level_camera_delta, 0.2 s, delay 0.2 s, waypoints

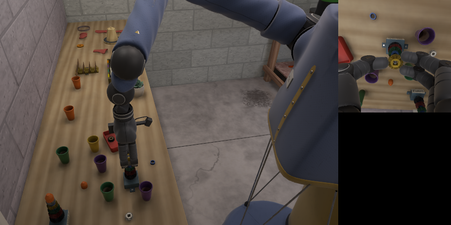R -131 684 648, 0 100 0, 20 0 -98, 21, tips 0 -23 158, 15 20 160, -15 21 160. Camera 1556, 0 60 80, 100 -1 0

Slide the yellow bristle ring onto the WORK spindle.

R500521500500501501486t500503498i500497498m500495498
